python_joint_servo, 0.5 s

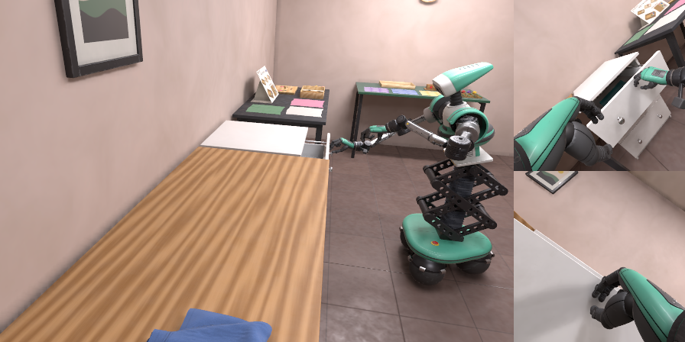R joints 66 27 -74 74 -54 -39 115, 757 -69 733, 81 13 -57, 57 8 82, 13, tips 15 33 124, 24 60 126, 6 61 126, -10 40 66, -22 39 59. L joints 85 71 -65 128 48 -53 47, 569 172 880, 32 -10 -94, -89 30 -34, 46, tips 15 -16 125, 24 -77 125, 6 -78 125, -10 -40 66, -21 -39 60. Torso joints 123. Base. Camera 824 2297 1540, 16 -91 -39, -98 -19 3
right.servo_j([1.154, 0.466, -1.285, 1.285, -0.946, -0.689, 2.001])
right.gripper.move(0.013)
right.move_thumb(0.015, 0.033, 0.124)
right.move_index(0.024, 0.060, 0.126)
right.move_middle(0.006, 0.061, 0.126)
right.move_ring(-0.010, 0.040, 0.066)
right.move_little(-0.022, 0.039, 0.059)
left.servo_j([1.480, 1.241, -1.140, 2.237, 0.834, -0.932, 0.829])
left.gripper.move(0.046)
left.move_thumb(0.015, -0.016, 0.125)
left.move_index(0.024, -0.077, 0.125)
left.move_middle(0.006, -0.078, 0.125)
left.move_ring(-0.010, -0.040, 0.066)
left.move_little(-0.021, -0.039, 0.060)
torso.move(0.123)
base.move(0.000, 0.000, 0.000)

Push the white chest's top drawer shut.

right.servo_j([1.180, 0.424, -1.285, 1.197, -0.974, -0.660, 2.049])
right.gripper.move(0.016)
right.move_thumb(0.015, 0.033, 0.125)
right.move_middle(0.007, 0.067, 0.127)
left.servo_j([1.479, 1.241, -1.141, 2.235, 0.834, -0.931, 0.828])
left.gripper.move(0.047)
left.move_thumb(0.015, -0.015, 0.124)
left.move_little(-0.021, -0.039, 0.059)
